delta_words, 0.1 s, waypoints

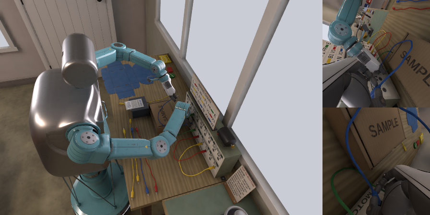R 200 980 781, 53 83 -18, -24 34 91, 2, tips 19 35 106, 20 57 108, 6 45 63. L 102 886 911, 36 92 16, -42 1 91, 1, tips 18 -36 106, 18 -59 108, 6 -46 62. Base. Camera 1800, 2 73 69, 100 -3 0

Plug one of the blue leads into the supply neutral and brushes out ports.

R right 1 near 1 tipaway 0 close 2t501511495i501489494m500500501 L right 0 ccw 1 close 1t500496498i501504498m500501501 B500500500
